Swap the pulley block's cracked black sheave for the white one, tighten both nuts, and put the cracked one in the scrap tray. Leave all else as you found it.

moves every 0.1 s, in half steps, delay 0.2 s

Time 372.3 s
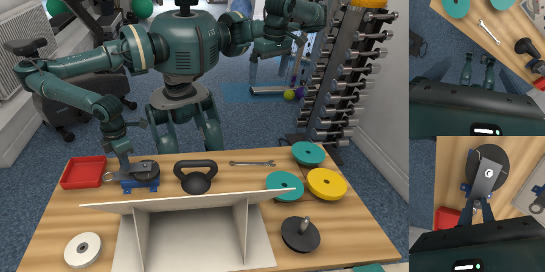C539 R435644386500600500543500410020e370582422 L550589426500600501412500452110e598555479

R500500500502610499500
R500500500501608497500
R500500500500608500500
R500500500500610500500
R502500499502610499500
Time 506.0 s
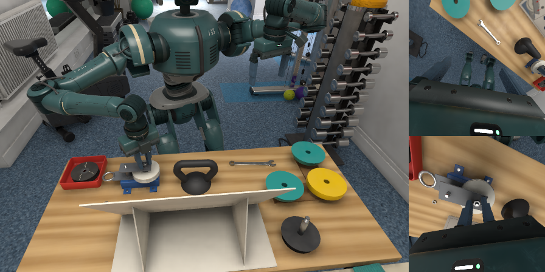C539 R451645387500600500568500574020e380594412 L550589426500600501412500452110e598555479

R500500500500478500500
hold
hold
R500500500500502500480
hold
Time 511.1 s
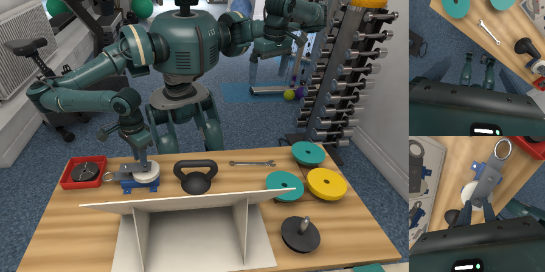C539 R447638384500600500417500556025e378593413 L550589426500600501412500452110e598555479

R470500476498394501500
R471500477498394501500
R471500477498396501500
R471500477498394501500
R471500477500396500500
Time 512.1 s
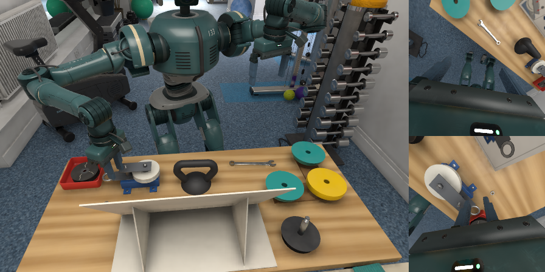C539 R431638371500600500484500401032e373586419 L550589426500600501412500452110e598555479

R471502477498394501500
R472508479498398501500
R476528482499412503500
R482548485499432503500
R491568492500462500500
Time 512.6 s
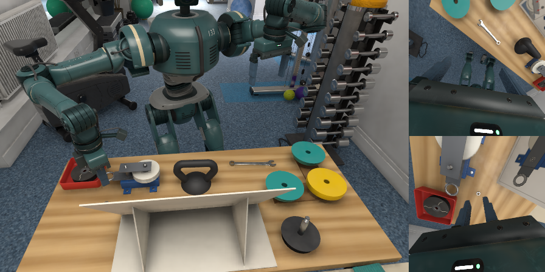C539 R423639365500600500573500431028e372585420 L550589426500600501412500452110e598555479

R496574498
R500558500
R500536500
R500516500
hold
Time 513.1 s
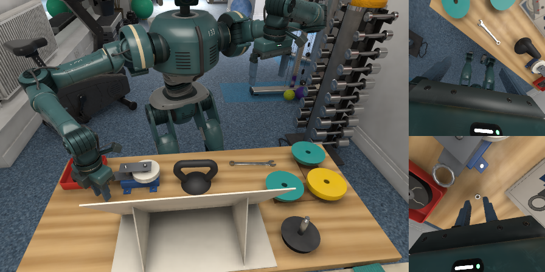C539 R422656364500600500587500450028e373589419 L550589426500600501412500452110e598555479

hold
hold
R500500500
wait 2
R500508500500500500497
R501516497500498500493
R501522497
R502522499
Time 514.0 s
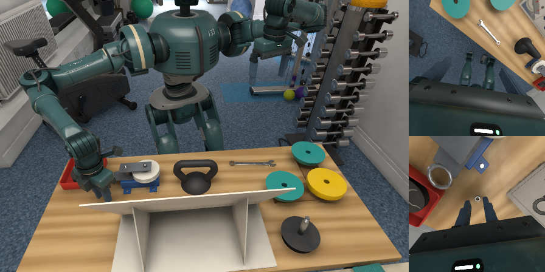C539 R422658364500600500587500450021e373590419 L550589426500600501412500452110e598555479

R502518499
R501514497
hold
hold
R500500500500500500479
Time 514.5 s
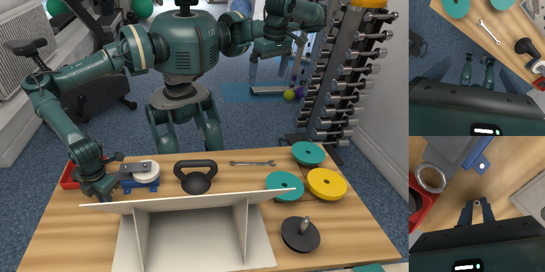C539 R422663363500600500587500451021e374592418 L550589426500600501412500452110e598555479

hold
hold
hold
hold
hold
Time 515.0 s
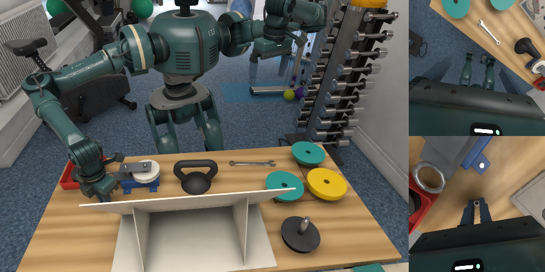C539 R422663363500600500587500451012e374592418 L550589426500600501412500452110e598555479

R501490502
R499474503
R500450500
R500432500500498500500
R503416505500490500500
R508412514500476500500
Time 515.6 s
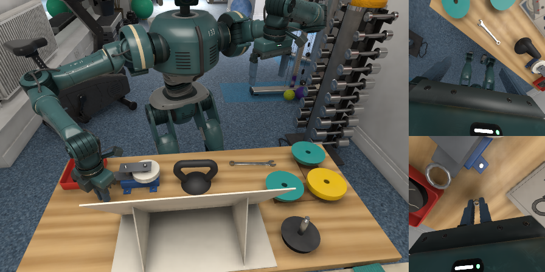C539 R422653363500600500587500451012e372588419 L550589426500600501412500452110e598555479

R518428531501446502500
R528452546501420502500
R533474555500406500500
R533490557500402500500
R533498557500400500500
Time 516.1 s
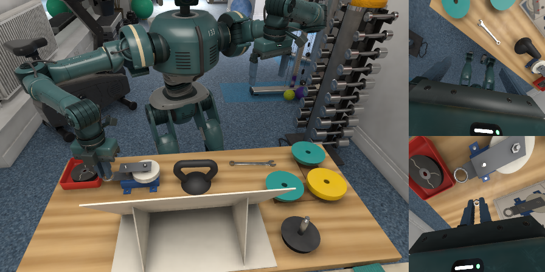C539 R427637371500600500600500497012e371583421 L550589426500600501412500452110e598555479

R532502553500406500500
R525502541500428500500
R515500526500454500500
R508500514500476500500
hold
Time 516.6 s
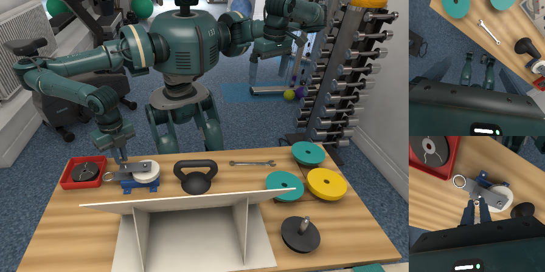C539 R435636385500600500569500572012e370581423 L550589426500600501412500452110e598555479

hold
hold
hold
R501510497
R501520497
R502522499
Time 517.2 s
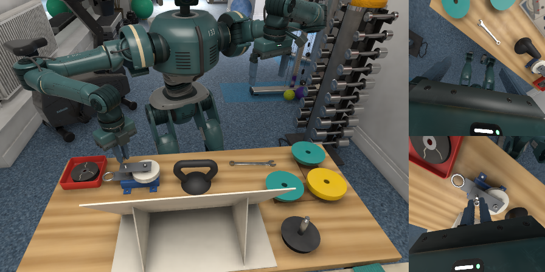C539 R435637385500600500567500575012e370581423 L550589426500600501412500452110e598555479

R500520500
R500516500
R500512500
R500512500
R500514500
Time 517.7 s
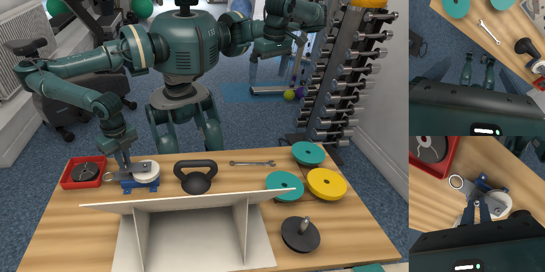C539 R435642385500600500567500574012e370582422 L550589426500600501412500452110e598555479

hold
hold
hold
R499502498500546500500
R499502498502592499500
R499502498502608499500
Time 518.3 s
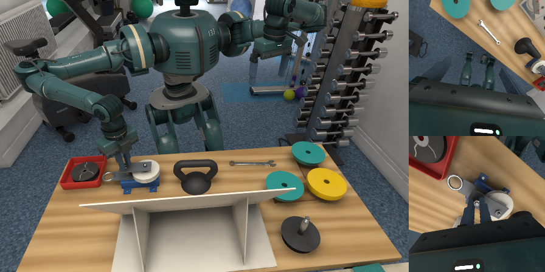C539 R435644385500600500570500571012e370582422 L550589426500600501412500452110e598555479

R500502500502610499500
R500502500502612499500
R500502500502612499500
R500502500502610499500
R500502500502610499500
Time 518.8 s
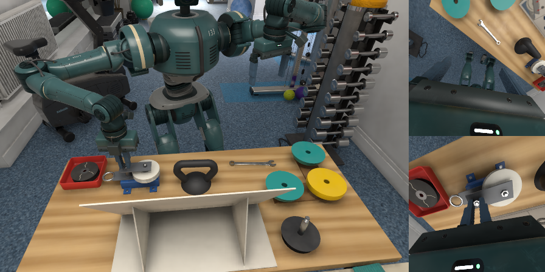C539 R435644385500600500597500478012e370583422 L550589426500600501412500452110e598555479

R502502499500610500500
R502502499500612500500
R502502499501610497500
R502502499501612497500
R502502499499612498500
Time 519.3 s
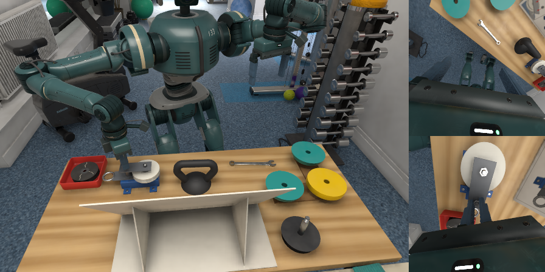C539 R435644385499600500530500405012e370583422 L550589426500600501412500452110e598555479

R501502497499610498500
R501502497501610497500
R501502497502612499500
R501502497500612500500
R501502497500612500500
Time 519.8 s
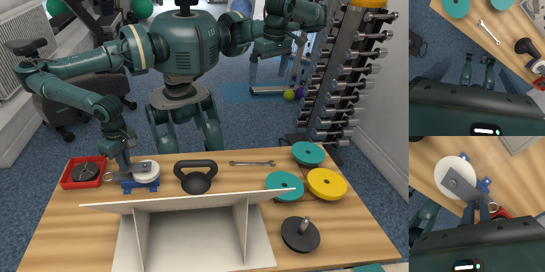C539 R435644386500600500433500426012e370583422 L550589426500600501412500452110e598555479

R501502497499612498500
R501502497499612498500
R501502497500610500500
R501502497502612499500
R500502496501612497500
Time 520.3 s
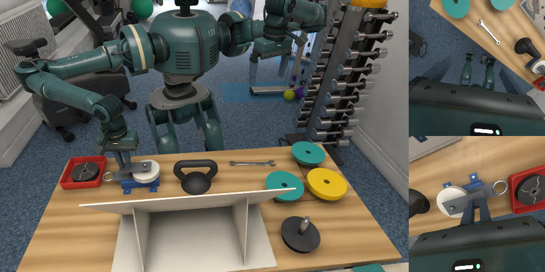C539 R435644386500600500402500521012e370583422 L550589426500600501412500452110e598555479

R500502496500608500500
R498502497500590500500
R499502498500568500514
R499502498500540500508
hold
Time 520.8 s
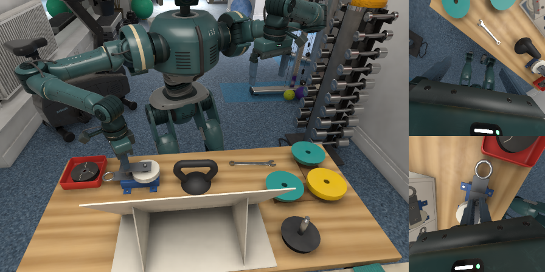C539 R435644386500600500458500591012e370583422 L550589426500600501412500452110e598555479

hold
R500500500500492500500
R500500500500454500500
R500500500498412501500
R500500500498394501500
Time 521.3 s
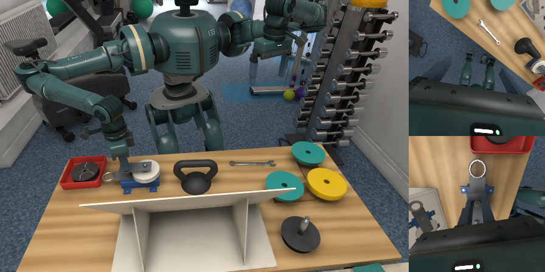C539 R435644385500600500462500593020e370583422 L550589426500600501412500452110e598555479

R500500500500392500500
R500500500500390500500
R500500500498390501500
R500500500498390501500
R500500500498390501500
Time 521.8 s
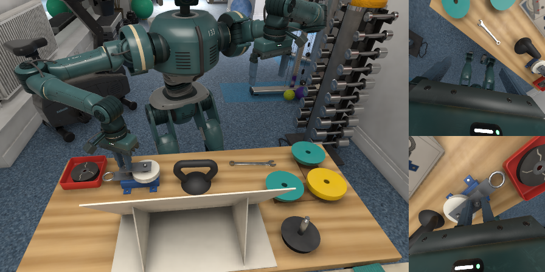C539 R435644385500600500402500518020e370583422 L550589426500600501412500452110e598555479

R500500500500390500500
R500498500500392500500
R500500500498390501500
R500500500498390501500
R500500500498390501500
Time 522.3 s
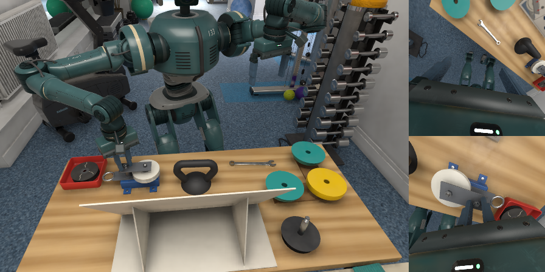C539 R435644385500600500435500424020e370583422 L550589426500600501412500452110e598555479

R500500500500390500500
R500500500500390500500
R500500500498390501500
R500500500498392501500
R500500500498390501500
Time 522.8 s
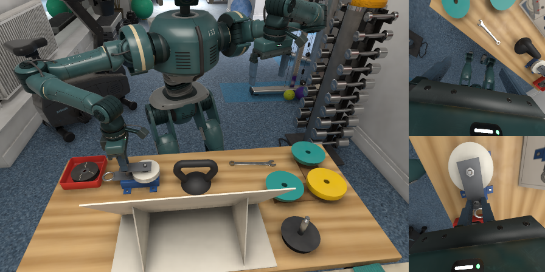C539 R435644385500600500533500406020e370583422 L550589426500600501412500452110e598555479

R500500500498390501500
R498500501499390503500
R498500501499390503500
R500500500500392500500
R500498500500392500500
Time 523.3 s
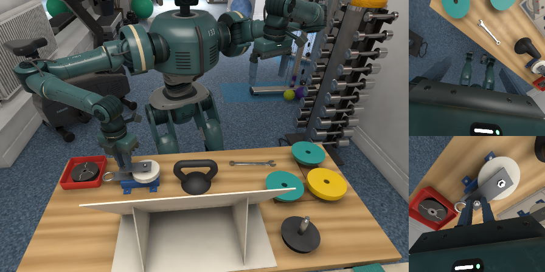C539 R435644385500600500598500481020e370583422 L550589426500600501412500452110e598555479

R500500500498394501500
R500500500498412501500
R500500500501434502500
R499500498501464502500
R499500498500488500500
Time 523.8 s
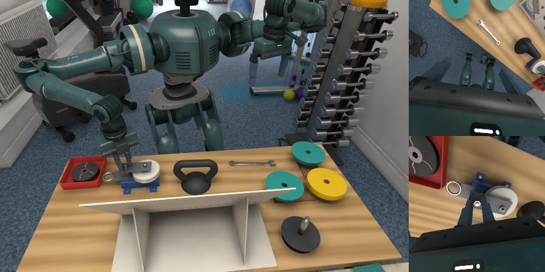C539 R435644385500600500574500567020e370583422 L550589426500600501412500452110e598555479

R500500500
hold
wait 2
R501498502
R501498502500500500480
hold
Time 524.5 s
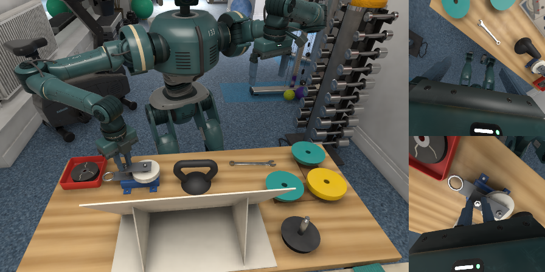C539 R435644385500600500567500575020e370583422 L550589426500600501412500452110e598555479

hold
hold
R500500500500508500500
R500500500500546500500
R500500500500588500500
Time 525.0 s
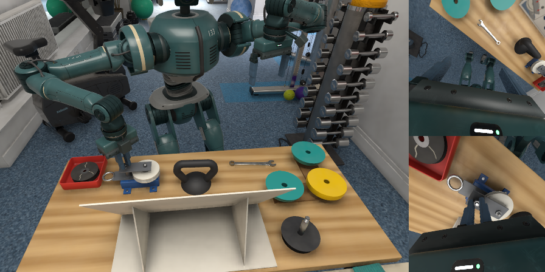C539 R435644386500600500567500574012e370583422 L550589426500600501412500452110e598555479

R500500500500606500500
R500500500502608499500
R500500500502610499500
R498500501500610500500
R497500499500610500500
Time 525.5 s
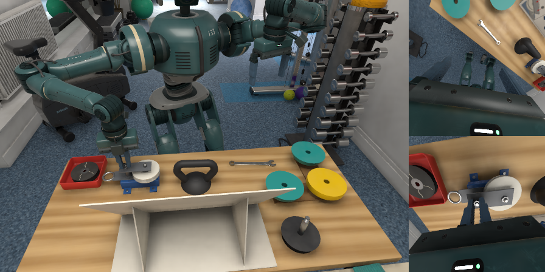C539 R435644386500600500600500498012e370583422 L550589426500600501412500452110e598555479

R497500499502610499500
R497500499502610499500
R498500501500610500500
R498500501500608500500
R498500501500608500500
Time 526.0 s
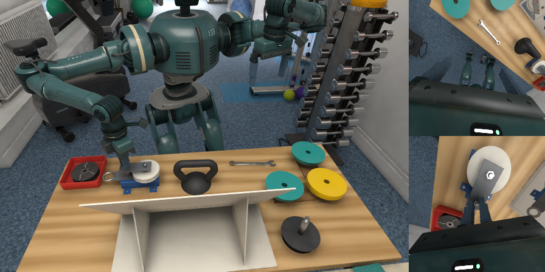C539 R435644386500600500548500412012e370583422 L550589426500600501412500452110e598555479

R498500501502610499500
R498500501502612499500
R498500501502608499500
R498500501503608501500
R498500501503610501500
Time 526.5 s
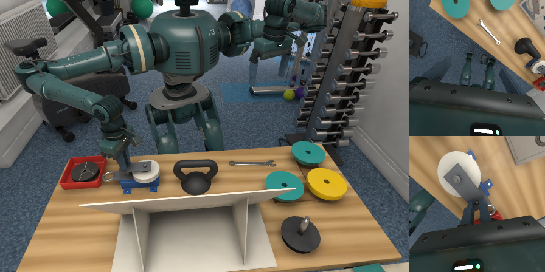C539 R435644385500600500449500414012e370583422 L550589426500600501412500452110e598555479

R498500501502610499500
R498500501500612500500
R498502501500610500500
R498502501502608499500
R498502501502610499500
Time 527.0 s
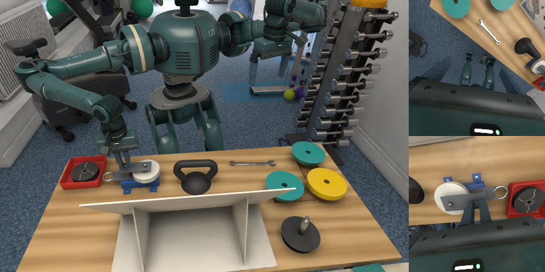C539 R435644385500600500400500501012e370583422 L550589426500600501412500452110e598555479

R498502501502610499500
R498500501502606499500
R498500501502590499500
R498500501502566499515
R500500500503536501508
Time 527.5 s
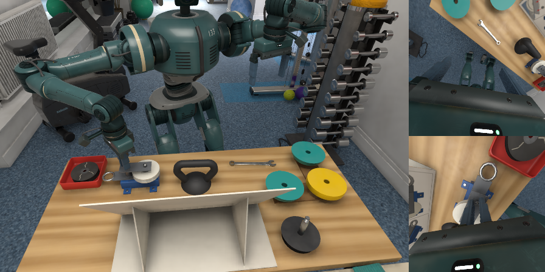C539 R435644385500600499448501585012e370583422 L550589426500600501412500452110e598555479

R500500500
hold
R500500500500492500500
R501500502497454499500
R500500500497412499500
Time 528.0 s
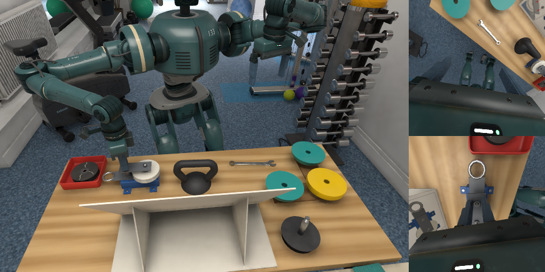C539 R435644386500600500468500595020e370583422 L550589426500600501412500452110e598555479

R500500500498394501500
R500500500499392503500
R500500500501390502500
R502500499500390500500
R500500500500390500500
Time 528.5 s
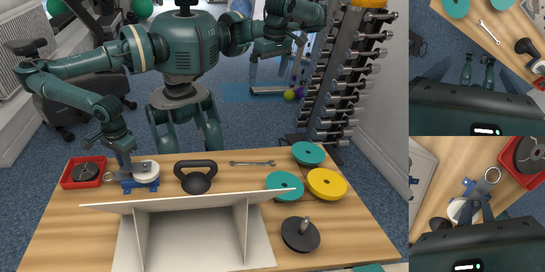C539 R435644386500600500408500538020e370583422 L550589426500600501412500452110e598555479

R500500500498390501500
R500500500498390501500
R500500500500390500500
R500500500500390500500
R500500500498390501500
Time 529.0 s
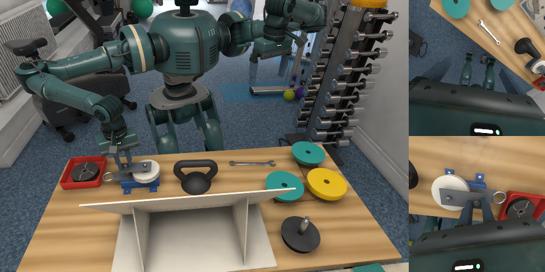C539 R435644386500600500415500448020e370583422 L550589426500600501412500452110e598555479

R500500500498390501500
R500500500500390500500
R500500500500390500500
R500500500498390501500
R500500500498390501500
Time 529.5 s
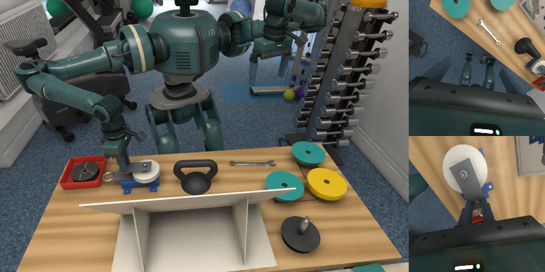C539 R435644386500600500503500400020e370583422 L550589426500600501412500452110e598555479

R500500500500392500500
R500500500500390500500
R500500500498390501500
R500500500498392501500
R500500500498390501500
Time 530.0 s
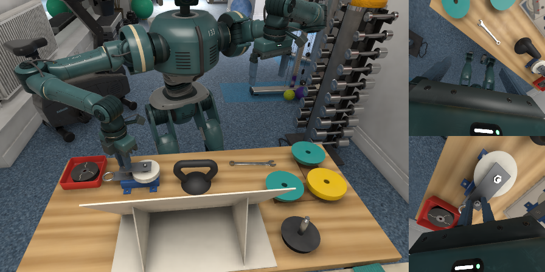C539 R435644386500600500588500452020e370583422 L550589426500600501412500452110e598555479

R500500500501390502500
R500500500501394502500
R500500500498412501500
R500500500498434501500
R500500500500464500500
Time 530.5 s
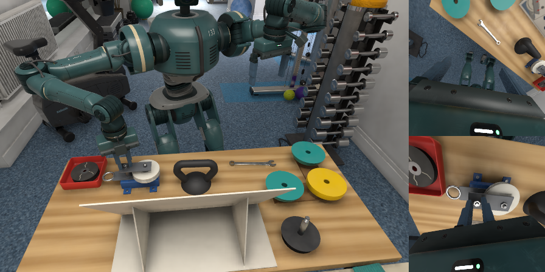C539 R435644386500600500582500557020e370583422 L550589426500600501412500452110e598555479

R499500498500488500500
hold
hold
R501500502500500500480
hold
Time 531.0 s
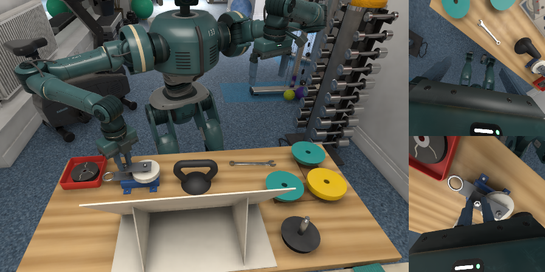C539 R435644386500600500567500575020e370583422 L550589426500600501412500452110e598555479

hold
hold
R500500500500508500500
R500500500500546500500
R500500500502588499500
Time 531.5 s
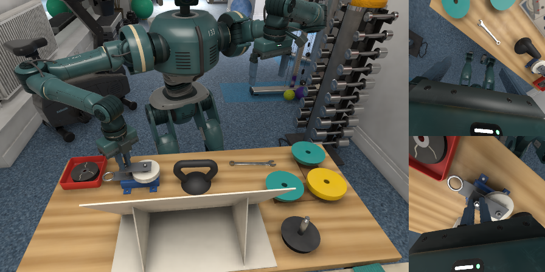C539 R435644386500600500568500573012e370583422 L550589426500600501412500452110e598555479

R500500500502606499500
R499500498500608500500
R499500498499608498500
R499500498499610498500
R499500498502610499500
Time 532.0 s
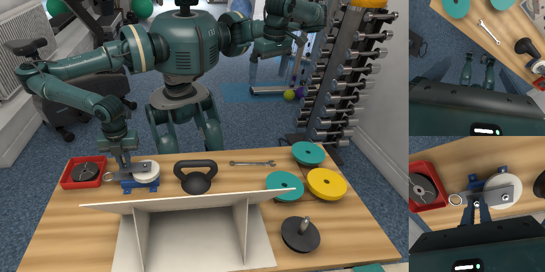C539 R435644386500600500599500488012e370583422 L550589426500600501412500452110e598555479

R497500499502610499500
R497500499500610500500
R497500499500610500500
R497500499500610500500
R497500499500610500500
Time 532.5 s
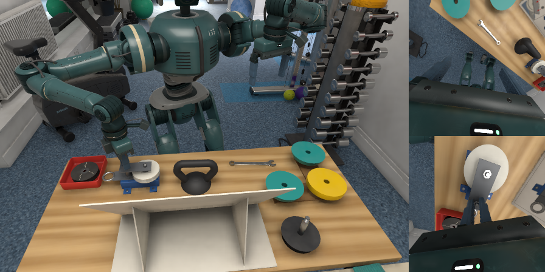C539 R436644386500600500539500408012e370583422 L550589426500600501412500452110e598555479

R497500499502608499500
R496500500502610499500
R497500502500610500500
R497500502501608502500
R497500502503608501500
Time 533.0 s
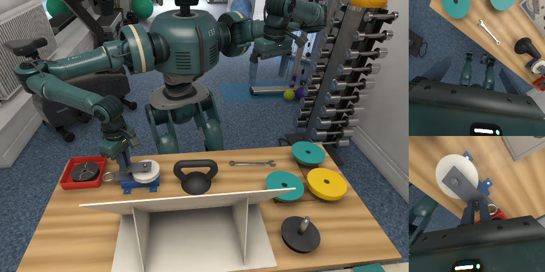C539 R436644385500600499440500420012e370583422 L550589426500600501412500452110e598555479

R497500502502610499500
R497500502502610499500
R498500504502610499500
R499500503503610501500
R499500503503610501500
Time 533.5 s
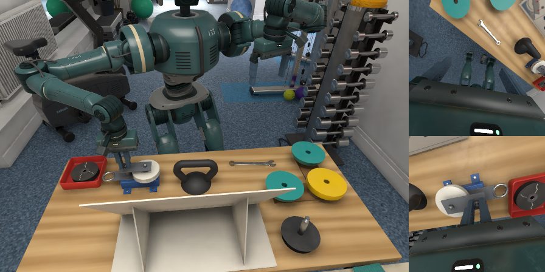C539 R435644385500600499401500511012e370583422 L550589426500600501412500452110e598555479

R499500503502608499500
R499500503502606499500
R499500503502588499500
R501500502502566499515
R501500502502536499508
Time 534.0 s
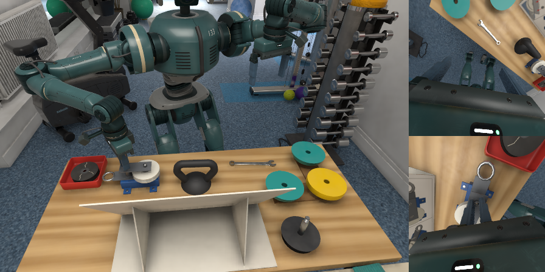C539 R435644385500600500453500589012e370584422 L550589426500600501412500452110e598555479

R500500500500512500500
hold
R500500500500492500500
R500500500500454500500
R500500500500412500500
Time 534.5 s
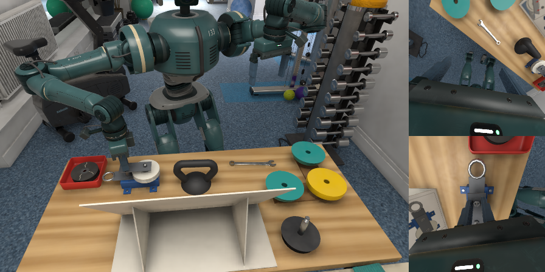C539 R435644386500600500467500594020e370584422 L550589426500600501412500452110e598555479

R500500500500394500500
R500500500498390501500
R500500500498390501500
R500500500498392501500
R500500500500392500500
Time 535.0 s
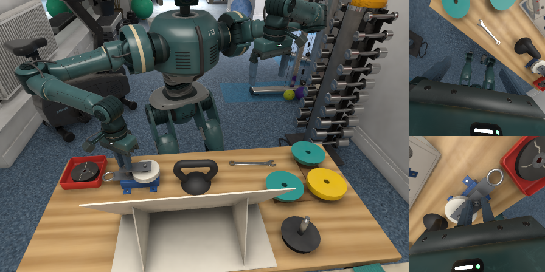C539 R435644386500600500404500527020e370584422 L550589426500600501412500452110e598555479

R500500500500390500500
R500500500498390501500
R500500500498390501500
R500500500498390501500
R500500500500390500500
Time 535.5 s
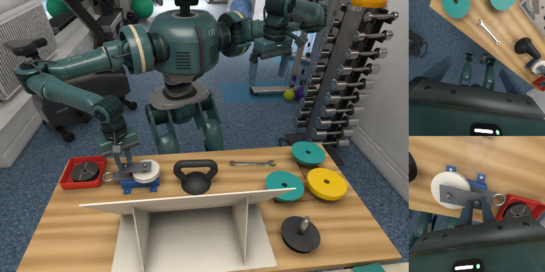C539 R435644386500600500420500439020e370584422 L550589426500600501412500452110e598555479

R500500500500390500500
R500500500498392501500
R500500500498390501500
R500500500501390502500
R500500500501390502500
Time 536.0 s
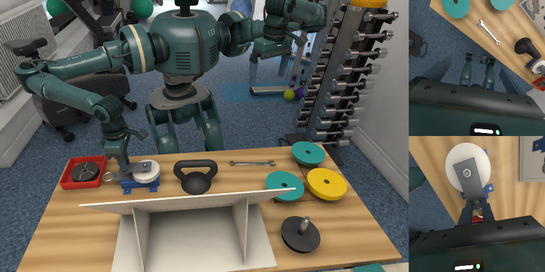C539 R435644386500600499523499403020e370583422 L550589426500600501412500452110e598555479

R500500500498390501500
R500500500498392501500
R500500500500392500500
R499500498500390500500
R500500500498390501500
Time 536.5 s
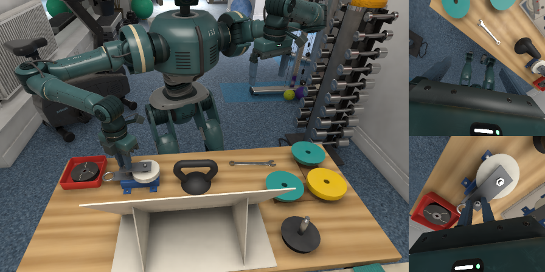C539 R435644386500600500596500470020e370584422 L550589426500600501412500452110e598555479

R500500500498390501500
R500500500498394501500
R500500500501412502500
R500500500501434502500
R500500500500464500500
